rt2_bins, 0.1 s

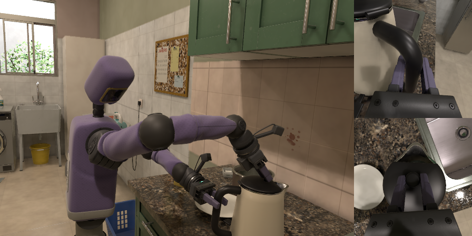R 440 -377 226, 60 -12 -79, -20 -98 0, 23. L 321 -335 142, 23 -96 -17, -97 -24 1, 24. Camera -95 -917 494, 42 90 -16, 91 -41 4

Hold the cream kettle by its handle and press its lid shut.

0 128 128 130 128 128 128 255 128 128 128 128 128 128 255
